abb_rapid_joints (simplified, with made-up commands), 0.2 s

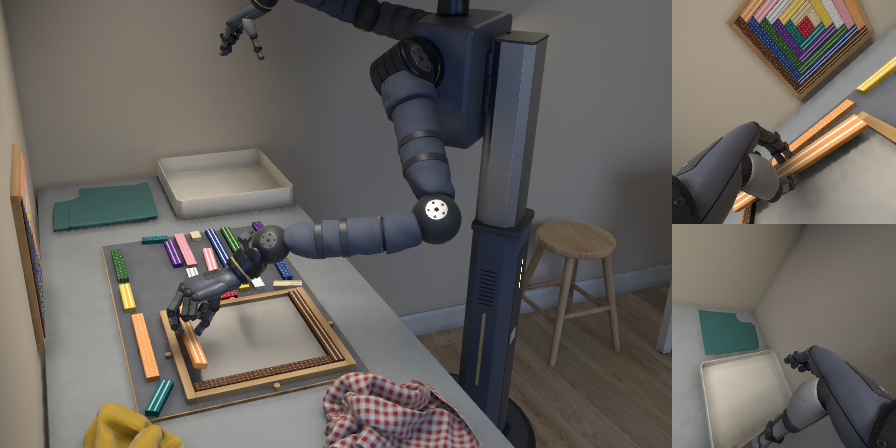R joints 95 12 -71 80 -123 95 -119, 622 4 430, 0 0 -100, 100 0 0, 96, tips 15 -12 123, 21 106 124, 4 106 125, -13 107 122, -28 104 102. L joints -40 32 40 99 9 -35 41, 283 686 61, 16 30 -94, -63 -70 -33, 21, tips 15 -29 124, 24 -64 126, 6 -64 126, -10 -40 63, -21 -39 57. Torso joints 782. Base. Camera -516 1609 804, 43 -81 -40, -88 -47 1
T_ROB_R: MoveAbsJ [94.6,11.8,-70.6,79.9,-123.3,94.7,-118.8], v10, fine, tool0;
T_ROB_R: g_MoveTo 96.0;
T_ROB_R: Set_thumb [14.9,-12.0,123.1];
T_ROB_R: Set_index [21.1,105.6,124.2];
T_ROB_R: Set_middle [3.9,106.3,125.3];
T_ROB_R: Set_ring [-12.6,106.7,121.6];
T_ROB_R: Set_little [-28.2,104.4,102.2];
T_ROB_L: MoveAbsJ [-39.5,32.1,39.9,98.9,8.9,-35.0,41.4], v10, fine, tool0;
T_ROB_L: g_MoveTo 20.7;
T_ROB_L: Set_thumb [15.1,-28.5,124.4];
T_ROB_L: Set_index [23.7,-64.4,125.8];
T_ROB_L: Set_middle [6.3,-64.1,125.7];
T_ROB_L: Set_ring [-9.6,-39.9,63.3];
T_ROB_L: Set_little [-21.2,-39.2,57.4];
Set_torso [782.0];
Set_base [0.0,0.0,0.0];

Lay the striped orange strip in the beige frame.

T_ROB_L: MoveAbsJ [-38.0,31.0,39.1,97.3,7.0,-33.7,41.3], v40, fine, tool0;
T_ROB_L: g_MoveTo 6.2;
T_ROB_L: Set_thumb [15.1,-32.4,123.9];
T_ROB_L: Set_index [23.5,-63.1,125.4];
T_ROB_L: Set_middle [6.2,-62.2,125.1];
T_ROB_L: Set_ring [-9.7,-40.0,63.6];
T_ROB_L: Set_little [-21.0,-39.1,57.9];
